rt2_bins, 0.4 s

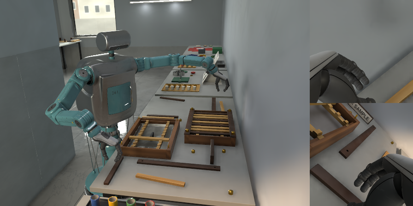R 585 -437 57, 0 0 -100, 85 52 0, 30, tips 15 24 124, 24 70 125, 6 70 125. L 578 588 138, 0 0 -100, -84 -55 0, 26, tips 15 -26 125, 24 -67 125, 7 -67 125. Base. Camera 1465 -1082 686, -64 69 -33, 74 67 -4

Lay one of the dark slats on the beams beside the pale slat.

0 134 133 115 128 128 128 174 128 128 128 128 128 128 128 128 128 128 128 128 128 128 128 186 128 128 128 128 128 128 128 128 128 128 128 128
